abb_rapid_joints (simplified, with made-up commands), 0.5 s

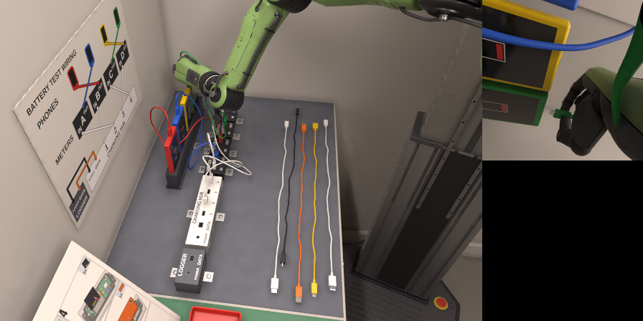R joints -54 65 75 -89 79, -32 -751 185, -87 -43 -26, 37 -89 26, 0, tips 14 38 105, 20 54 108, 7 45 63, -10 43 56. Torso joints 849. Base. Camera 786 -200 824, -62 -30 -73, -43 90 0
MoveAbsJ [-53.8,65.2,74.6,-88.5,79.0], v10, fine, tool0;
g_MoveTo 0.0;
Set_thumb [14.1,37.7,105.2];
Set_index [19.8,53.8,107.9];
Set_middle [6.6,44.8,62.7];
Set_ring [-10.1,43.4,55.5];
Set_torso [849.1];
Set_base [0.0,0.0,0.0];

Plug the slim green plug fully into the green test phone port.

MoveAbsJ [-50.4,63.6,72.1,-87.7,76.3], v30, fine, tool0;
Set_thumb [18.0,46.7,101.1];
Set_index [20.2,45.0,102.7];
Set_middle [6.5,44.7,62.8];
Set_ring [-10.6,43.4,55.4];
Set_base [0.1,0.0,0.0];
